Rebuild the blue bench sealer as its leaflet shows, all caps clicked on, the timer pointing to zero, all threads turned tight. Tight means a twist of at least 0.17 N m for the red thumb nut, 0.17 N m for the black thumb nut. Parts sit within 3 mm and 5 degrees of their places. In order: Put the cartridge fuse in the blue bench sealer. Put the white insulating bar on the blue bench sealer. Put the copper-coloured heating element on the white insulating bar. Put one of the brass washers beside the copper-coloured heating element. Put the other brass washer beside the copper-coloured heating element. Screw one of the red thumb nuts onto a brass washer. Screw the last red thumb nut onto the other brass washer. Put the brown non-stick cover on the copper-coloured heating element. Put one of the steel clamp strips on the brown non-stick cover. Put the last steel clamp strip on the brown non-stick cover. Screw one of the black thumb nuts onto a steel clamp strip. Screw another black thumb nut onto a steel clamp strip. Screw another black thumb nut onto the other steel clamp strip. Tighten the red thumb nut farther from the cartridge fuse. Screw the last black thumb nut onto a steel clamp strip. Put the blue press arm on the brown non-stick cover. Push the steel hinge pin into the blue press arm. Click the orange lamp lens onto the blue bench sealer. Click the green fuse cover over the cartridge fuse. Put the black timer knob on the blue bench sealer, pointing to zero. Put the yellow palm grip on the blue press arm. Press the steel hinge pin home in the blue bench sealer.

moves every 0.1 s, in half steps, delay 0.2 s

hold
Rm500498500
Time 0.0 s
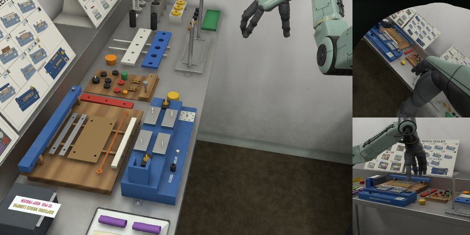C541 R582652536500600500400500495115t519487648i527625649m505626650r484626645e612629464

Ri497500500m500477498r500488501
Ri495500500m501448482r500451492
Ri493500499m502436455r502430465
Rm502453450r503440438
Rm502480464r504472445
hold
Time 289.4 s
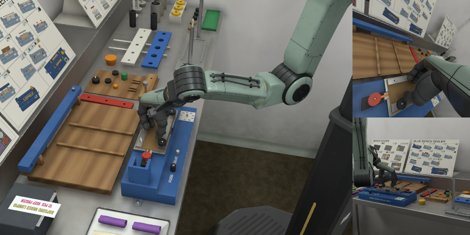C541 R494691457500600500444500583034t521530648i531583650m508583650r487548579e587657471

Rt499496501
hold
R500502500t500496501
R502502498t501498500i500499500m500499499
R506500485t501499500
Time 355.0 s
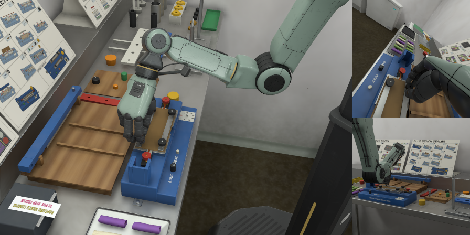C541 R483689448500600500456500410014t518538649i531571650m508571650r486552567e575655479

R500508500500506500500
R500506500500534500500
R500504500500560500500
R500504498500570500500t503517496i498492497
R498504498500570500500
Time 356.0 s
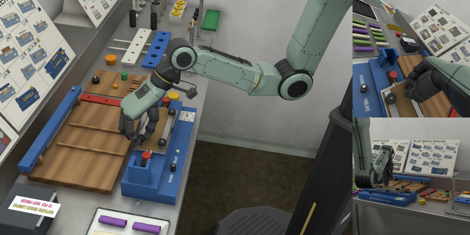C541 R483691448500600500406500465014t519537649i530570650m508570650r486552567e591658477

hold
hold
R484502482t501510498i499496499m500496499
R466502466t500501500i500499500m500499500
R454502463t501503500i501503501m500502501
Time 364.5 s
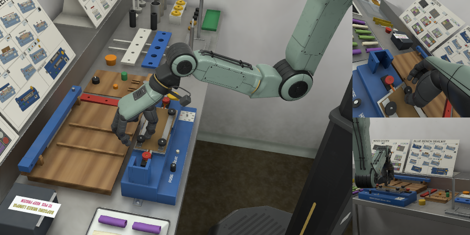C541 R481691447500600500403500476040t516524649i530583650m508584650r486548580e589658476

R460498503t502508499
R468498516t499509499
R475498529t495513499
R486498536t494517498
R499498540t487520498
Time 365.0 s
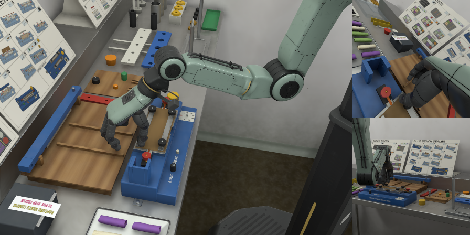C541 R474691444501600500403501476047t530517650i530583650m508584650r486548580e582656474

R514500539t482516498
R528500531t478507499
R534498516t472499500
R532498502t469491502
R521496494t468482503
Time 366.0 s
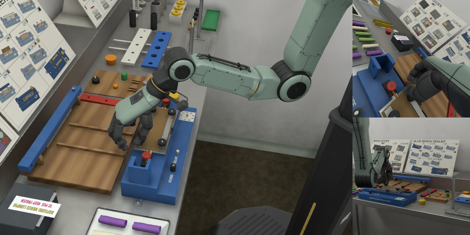C541 R478692443500600500403500477017t519547644i530583650m508584650r486548580e587657475

R473498529t484475499
R483500544t484480498
R496500553t481485498
R512502555t476488497
R518502548
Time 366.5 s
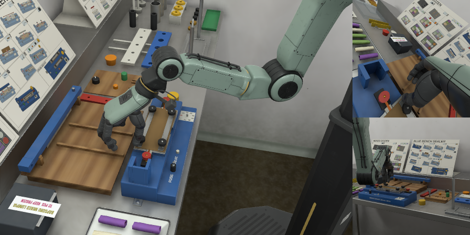C541 R471691443500600499403500477042t524522649i530583650m508584650r486548580e581656474

R513504541t469484498
Rt477481498
R502498502t508507501
R499498492t517515502
R499500490t519514502
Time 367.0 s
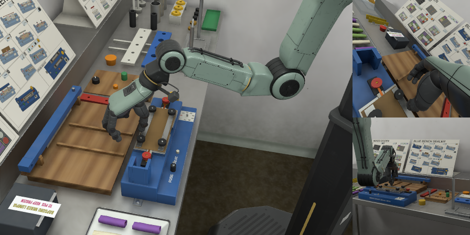C541 R474691452500600500403500478051t502514647i530583650m508584650r486548580e584657476

hold
R509500505i500499500m500498500
R525500505t503501500i500501501m500499500
R534500496t502504499i500499500m500497499r500500499
R532500480t503508498i500496499m500495498r500500496
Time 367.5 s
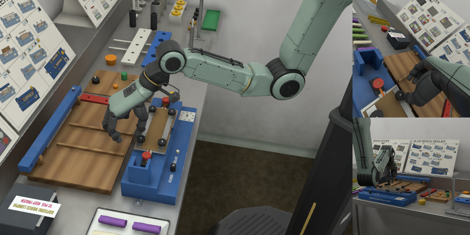C541 R474691451500600500403500476035t518529649i530583650m508583650r486548580e584657476

R528498477t504510498i500494498m500494498
R525498487t507507499i500496499m500497499r500500496
R517496492498486500500t508495502i500502501m500504501r500500503
R509498491498460500500t509491503m500505502
R503502494500442498500t509491503
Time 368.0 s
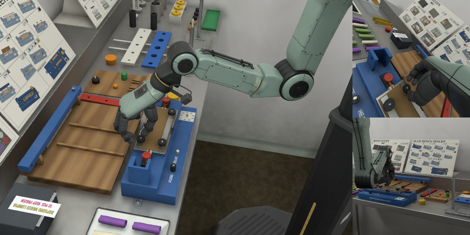C541 R482691450500600501403500476021t511538646i530578648m508577648r486548576e591658477

R500502500500436498500t503497501
R498500502500432500500t499500500
R500498502500428500500t498502499
R500498500500424498500
R500498500498422498500t499501500
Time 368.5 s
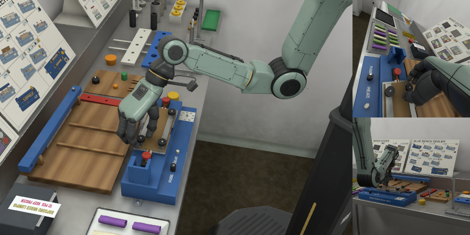C541 R483691448500600500423500436034t522528649i530581650m508582650r486548579e584657478

R498500500498444498500
R498504500
R500504502500496500500
hold
hold
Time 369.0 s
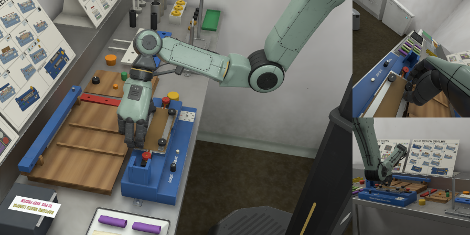C541 R483691448500600500474500404032t520530649i530581650m508582650r486548579e570653479

hold
Rt500501500m500499500
Rt500504500i500496500m500496500
Rt500505500m500495500
Rt500505500i500495500m500495500
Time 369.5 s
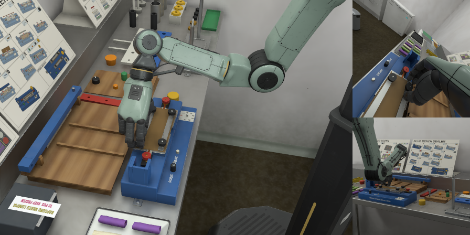C541 R483691448500600500474500403032t520531649i530581650m508582650r486548579e570653479

Rt500505500i500495500m500495500
Rt500505500i500495500m500495500
Rt500506500i500495500m500495500
Rt500501500i500495500m500495500
Rt500501499i500500499m500494500
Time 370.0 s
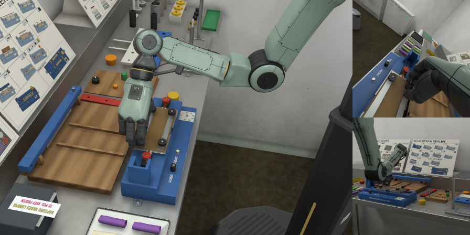C541 R483691449500600500474500404020t520535649i530574650m508574650r486548579e570653480

Rt501511497i499496499m500496498
Rt502523493i499492497m500493496r500500497
Rt503533488i498487495m499489493r500500496
Ri498487495m499488494
R500502498500526500500i498487495r500500497
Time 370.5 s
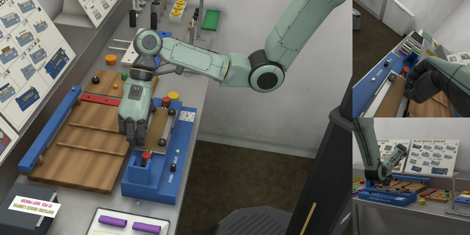C541 R483691448500600500474500403015t520537649i531572650m508570650r486548579e570653479

R500500496500560500500r500500497
R498500498500576500500r500501497
R496500498500576502500t508530489i497488496m499487494r500501497
R496500498500572502500m499485493r500501497
R496500500500568502500
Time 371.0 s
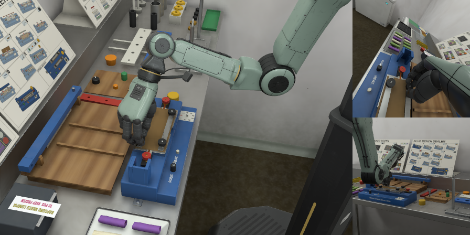C541 R484691449501600500441501419013t514539648i532570649m508572650r486549573e579656479

R494500501500566502500t513530489r500501497
R496500500500564502500
R498500498500562502500t515530489m500488494r500501498
R498500498500564502500
R498500498502564500500t519529489i497487495r500501499
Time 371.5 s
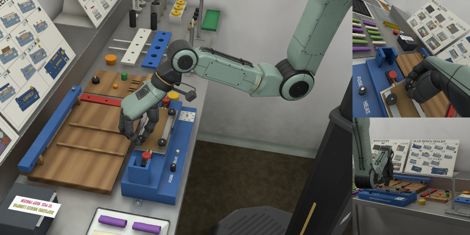C541 R483691449501600500406501465011t512539648i531570649m507569649r486550569e591658477

R498498498502566500500
R496498498500566500500t522529489i496487495
R496500498500570500500
R496500500502574500500t524530489
R496500500502576500500
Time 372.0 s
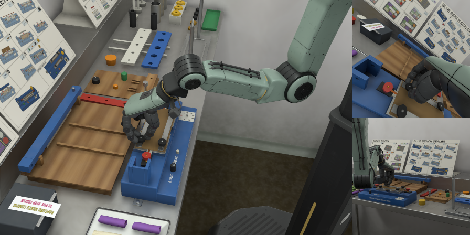C541 R483691449500600499403500524010t509540647i532569649m508569649r486552567e591658474

R498500502502582498500
R496498498500572498500
R494498497502540498500t522530488i497484494m500493497
hold
hold
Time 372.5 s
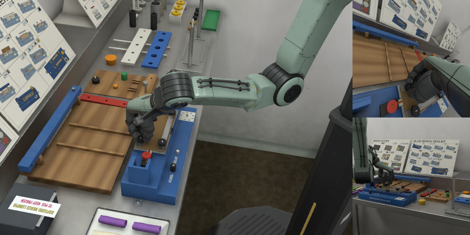C541 R484691449499600499446500584008t511541647i531571650m507566647r486552567e578654466

Ri495484493
hold
hold
hold
hold
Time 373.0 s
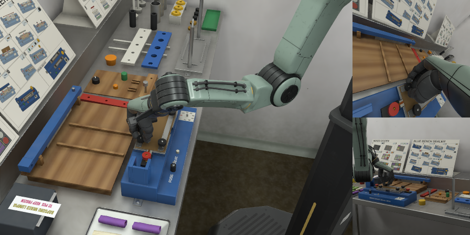C541 R484692450500600500450500586008t510541647i530571650m508566648r486552567e576654465

R489498493m499497498
hold
Ri498482493m500499500
hold
hold
Ri498481492
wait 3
Ri496480492
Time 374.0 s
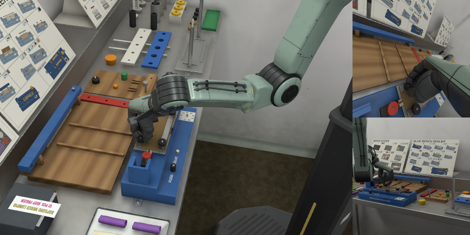C541 R485692450501600501450500587006t513542647i530572650m507562647r486552567e576654465

hold
Rm500500501
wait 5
Rt511515496i498490497
Rt499500500i500499500
Rt500499500i500501500m500501500
hold
Rt503500500i500501500m500502500
Rt503500500i500501500m500503501
Rt504496500i500505500m500508501r500500501
Rt508491501i500508500m501516502r500498505
Rt510489501i500509500m501523503r500497508
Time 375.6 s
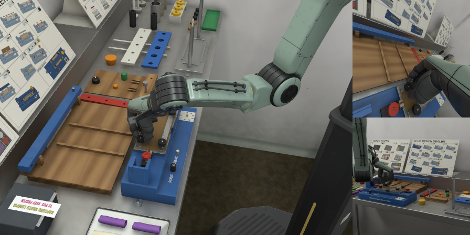C541 R484691450500600501451500587010t510539647i530574650m507563647r486552567e576654464

Rt510491501m501518502r500497508
Rt503498500i501502500m500506501r500499507
Ri501499500m500498500
Rt498503500m500496500
Ri500499500r500500501
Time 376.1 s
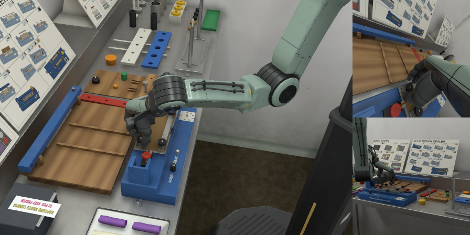C541 R483691449500600500450500587037t521528648i531583650m508585650r486548578e575654464

hold
hold
hold
R500500500t500499500i500501500m500501500
R498496498
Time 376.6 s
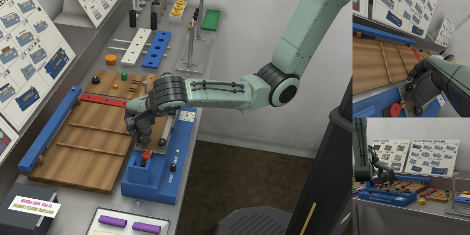C541 R483691449500600500450500587033t520530648i531582650m508582649r486548579e575654464

R498484498
R502472500
R508466503
R509468507
R491482509500494502500
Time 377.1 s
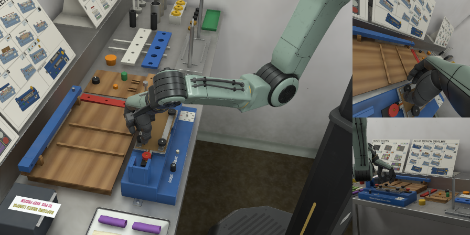C541 R483687449500600500450500587034t520529648i531583650m508583649r486548579e575653464

R465496510500486504500
R443500513501478508500
R427500516503472510500
R422502519505470509500
R418500519503468512500
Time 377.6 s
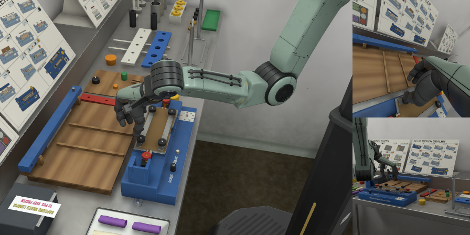C541 R475684452496600501440497580035t520529648i531583650m508583649r486548579e573653465

R416500520503468512500
R415502518505468511500
R415502518506468513500
R416500520506468513500
R418500519507468511500
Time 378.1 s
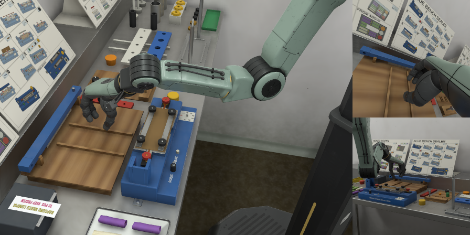C541 R454684457489599503421489560035t520529648i531583650m508583649r486548579e566651467

R418500519507468511500
R420502519508468513500
R424502519507470511500
R439500515507476509500
R455498509505484507500
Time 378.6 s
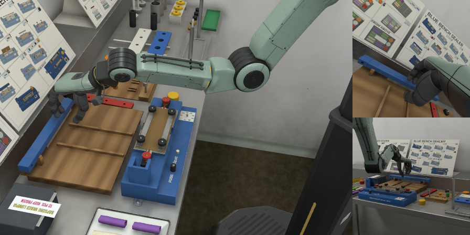C541 R428685463478597505407477530035t520529648i531583650m508583649r486548579e556646470

R476500505501492506500
hold
R502500500
hold
R500502500t500497500i500502500m500502500
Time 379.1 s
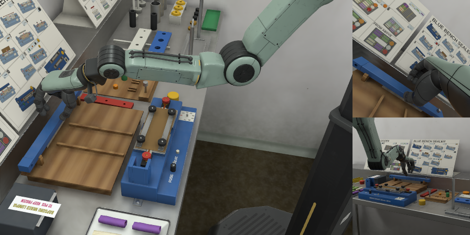C541 R420684465473596505406473519035t520529648i531583650m508583649r486548579e549643472

R496514500
R492528503t500498500i500502500
R492530503
R494528501
R496522500
